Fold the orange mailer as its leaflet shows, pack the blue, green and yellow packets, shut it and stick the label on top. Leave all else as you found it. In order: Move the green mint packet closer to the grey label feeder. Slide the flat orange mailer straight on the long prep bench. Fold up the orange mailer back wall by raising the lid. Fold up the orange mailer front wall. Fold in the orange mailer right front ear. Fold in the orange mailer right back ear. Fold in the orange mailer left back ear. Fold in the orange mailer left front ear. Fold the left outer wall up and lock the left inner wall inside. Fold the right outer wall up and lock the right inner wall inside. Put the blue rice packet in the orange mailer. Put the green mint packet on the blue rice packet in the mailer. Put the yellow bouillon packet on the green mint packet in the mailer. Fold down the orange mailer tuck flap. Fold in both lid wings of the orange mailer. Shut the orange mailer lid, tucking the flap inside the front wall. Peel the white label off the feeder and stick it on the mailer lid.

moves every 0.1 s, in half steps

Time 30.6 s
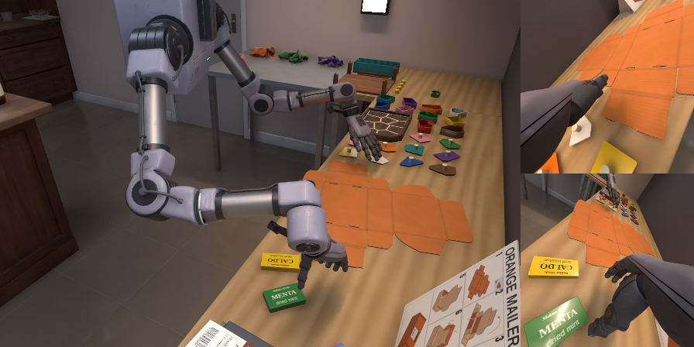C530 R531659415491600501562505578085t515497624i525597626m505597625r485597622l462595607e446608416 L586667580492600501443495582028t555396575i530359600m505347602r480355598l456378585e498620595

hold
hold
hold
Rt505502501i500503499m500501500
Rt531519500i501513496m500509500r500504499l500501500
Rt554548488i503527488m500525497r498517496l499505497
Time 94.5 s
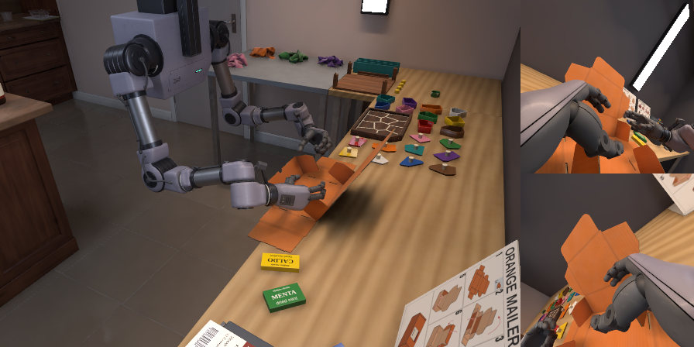C530 R535648495548517586586509450065t515507624i524586625m505587625r489540566l473538559e420650508 L542648550459517411416531545064t515493625i524413625m505413625r489460566l473462559e469652642

hold
hold
R500506498500502500500 L500508500500504500500
R499514496500506500500 L500516500500508500500
R499524496500508500500 L502524500500508500500
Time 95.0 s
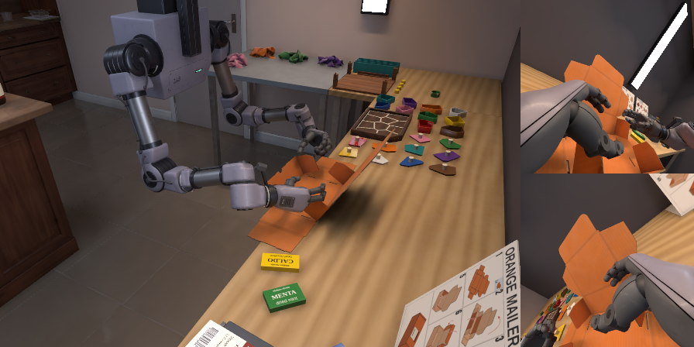C530 R535649494550517585585509448065t515507624i524586625m505587625r489540566l473538559e420650508 L542650550456517412418531548064t515493625i524413625m505413625r489460566l473462559e471652642

R498530499500506500500 L504528499500506500500
R492526502 L505524497
R489518505 L511518493
R483510508 L518512489
R478510511 L524510488
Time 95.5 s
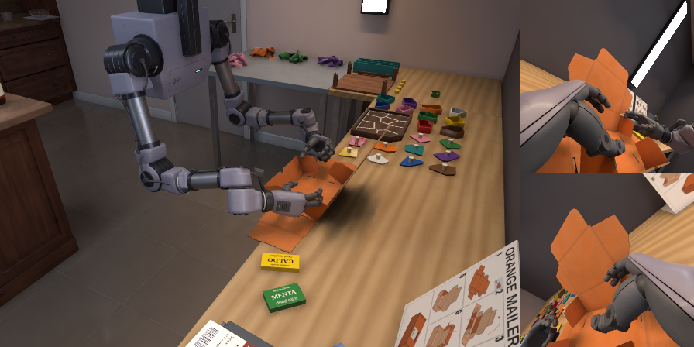C530 R533654495552517584584508446065t515507624i524586625m505587625r489540566l473538559e417651510 L545654548454517413419531549064t518493625i524413625m505413625r489460566l473462559e474651639

R473512515 L523510486t497500500
R473514515500500500500m500499500 L523512486
R473516515500500498500 L521512487t494502499
R477518514498498499500 L518512489
R482520511497496495500 L511510495t493504499
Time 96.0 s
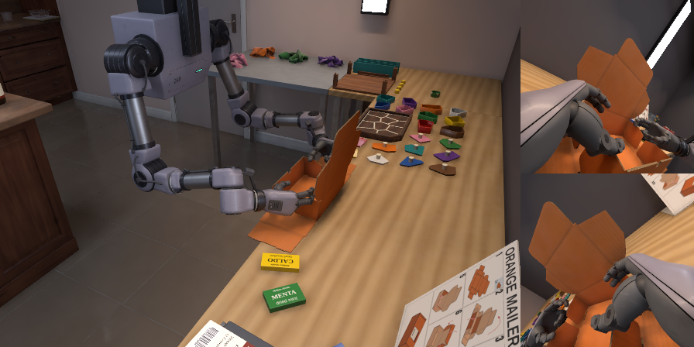C530 R527655498552518583584503446064t515507624i524586625m505585625r489540566l473538559e411652513 L551656545454517413418530549061t518490624i524413625m505413625r489460566l473462559e480650634

R487520505493496489500 L506508499t492505499
R492520502492496485500m500502500
R494520499493496487500m500503500 Lt492506499
R494518499493498489500 L496500501
R494516501496498493500m500504500 L497492503t491506499
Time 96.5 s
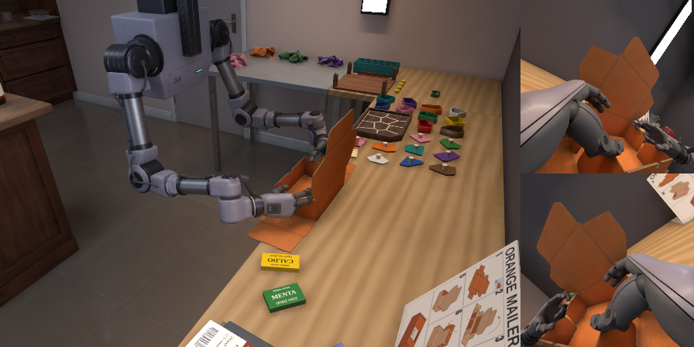C530 R526658498553517583585487449064t517508624i524586625m505586625r489540566l473538559e408652510 L551655544454517413418530549064t515492624i524413625m505413625r489460566l473462559e481650633

R496514501 L495474512t492506499
Rt496499500 L493454522500500500500
Rm500502501 L490438544t502500500
Rt494499500m500501501 L488432561t505497501
Rt494499500 L487446559t506497501
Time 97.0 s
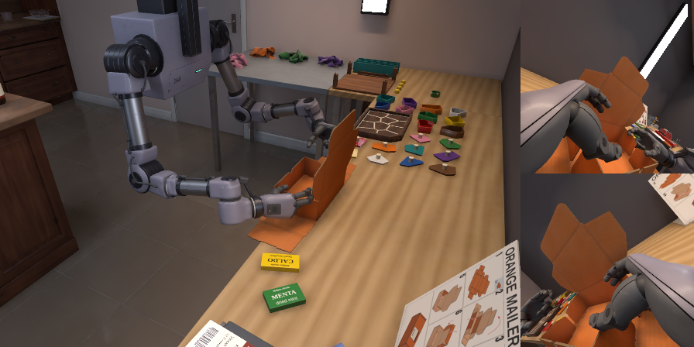C530 R526658498552517583585486449065t518508625i524586625m505588626r489540566l473538559e408652510 L549642554454518413418530549066t512495624i524413625m505413625r489460566l473462559e480649643

Rt493499500 L489466542t504498501
R496512501500500502500m500499500 L493484520
Rt492499499
Rt492499499 Lt500499500
hold
Rt491498499
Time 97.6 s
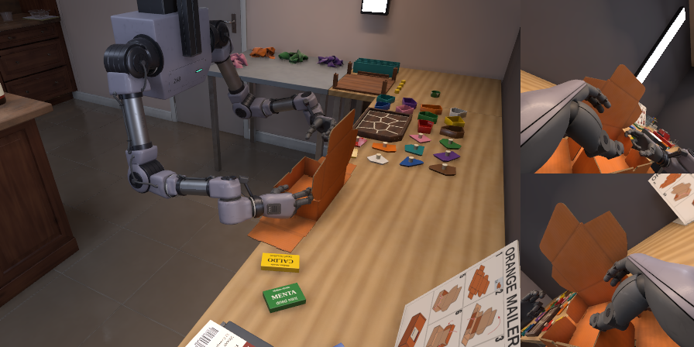C530 R526658498552517583585487449064t517508625i524586625m505587626r489540566l473538559e408652510 L548639557454517413418530549064t515493625i524413625m505413625r489460566l473462559e479647651

Rm500499499
Rt491498499 L499500502
Rt490498499 L499500504
hold
R496514501t490498499 L499502502
hold
Rt489498498
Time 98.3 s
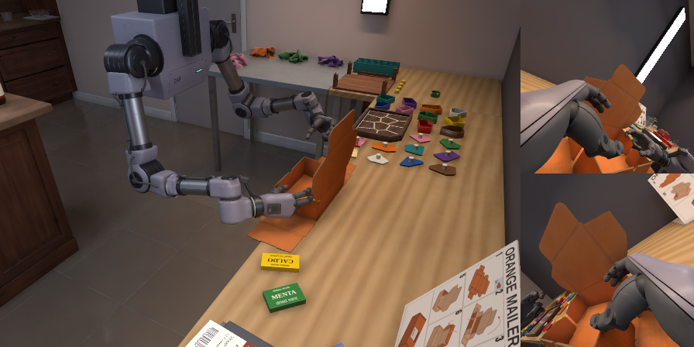C530 R526657498552517583585487449064t516507625i524586625m505586625r489540566l473538559e408652510 L548639558454517413418530549064t515493625i524413625m505413625r489460566l473462559e480647651

Rt489498499m500500501 L504506501502500501500t500497500i500504500m500504500
L519516504507498502500t500496500i499505500m500505500
Rt489497499 L545532506512496507500t500496500i499505500m500505500
L570552508519492512500t500496500i500505500m500505500
Rt489498498 L591568509526490512500t500496500i500504500m500504500
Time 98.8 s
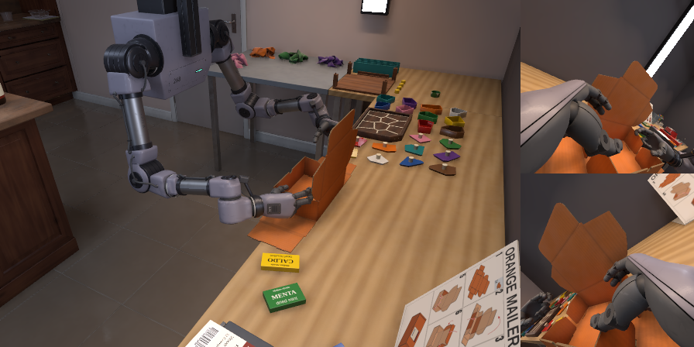C530 R526657498553517583585487449064t516507625i524586625m505586626r489540566l473538559e408652510 L557646559455522413416522549054t515489625i524419625m505419625r489460566l473462559e485646648

L599574509528488514500t500496500m500503500
Rt488498498 L594574506528488516500t500499500
Rm500501500 L579568495526490514500t500494499i500504500m500504499r500500499l500500499
Rt488497499 L546554479521492509500t500499500i500501500m500501500r500500501l500501500
L508536455514496505500t500496500i500502500m500502500r500501500l500500499
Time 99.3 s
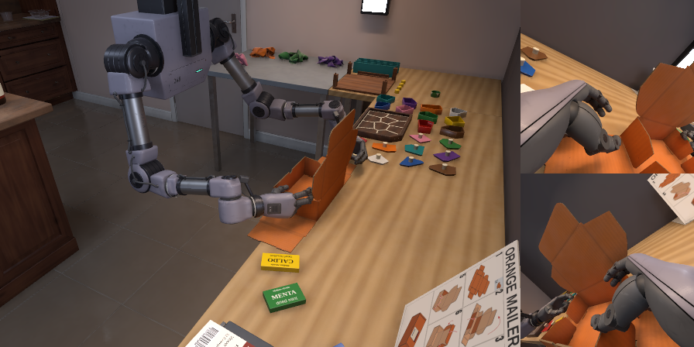C530 R527657498553517583585487449065t515507624i524586625m505587626r489540566l473538559e408652510 L579663558459535416411502545044t515483624i523424625m505424625r489460565l473462559e499641634

L475522440t500501500i500499500m500498500r500500501l500500501
L459512434502498500500i500499500
Rm500500499 L458506436
Rt488499498 L459504440
L462502452
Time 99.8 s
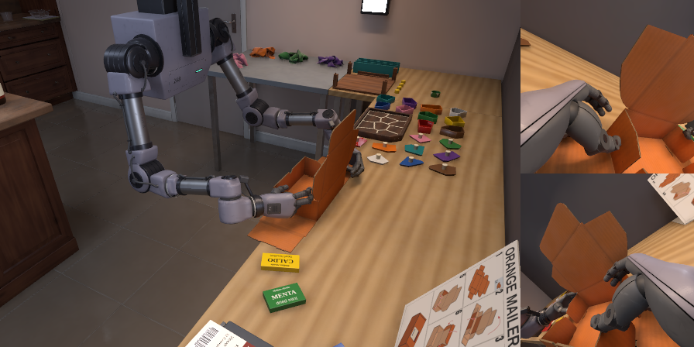C530 R526657498552517583585487449065t515507624i524586625m505587625r489540566l473538559e408652510 L571666542460537416410500544046t515484624i523423625m505422625r489460566l473462560e491645622

L465500465
L467500483
Rm500500501 L471500499
Rt488498499 L472502511
L477502514
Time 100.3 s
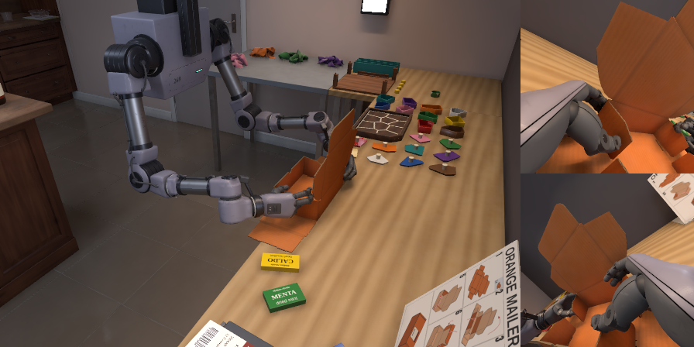C530 R526657498552517583585488449065t515507624i524586625m505587625r489540566l473538559e408652510 L563666538460538416410501543047t515484624i523422625m505422625r489460566l473462560e484648620

L485502514
L497502515t500501501m500501501
L510502526
L523500546m500501500
L530500567t500499500
